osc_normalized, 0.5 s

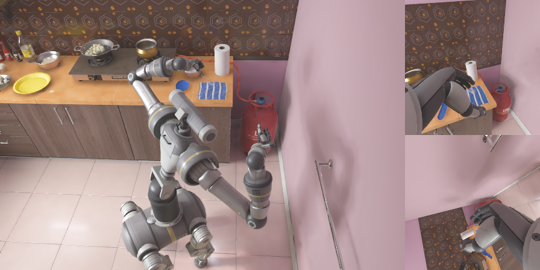R 473 -263 465, 41 86 31, 64 -3 -77, 48, tips 13 9 104, 18 70 105, 3 70 105, -10 70 102, -22 69 93. L 517 364 400, 56 -19 -81, -50 -85 -15, 53, tips 13 -7 105, 18 -72 105, 3 -72 105, -10 -73 102, -23 -74 92. Camera -199 -991 1421, 32 62 -71, 87 -49 -4

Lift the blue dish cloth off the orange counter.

[0.090, 0.046, -0.137, 0.418, 0.306, 0.214, -0.21, 0.000, 0.000, 0.000, 0.000, 0.000, 0.000, 0.000, 0.000, 0.000, 0.000, 0.000, 0.000, 0.000, 0.000, 0.000, 0.049, 0.293, -0.334, 0.312, 0.245, -0.143, -0.32, 0.000, 0.000, 0.000, 0.000, 0.000, 0.000, 0.000, 0.000, 0.000, 0.000, 0.000, 0.000, 0.000, 0.000, 0.000]
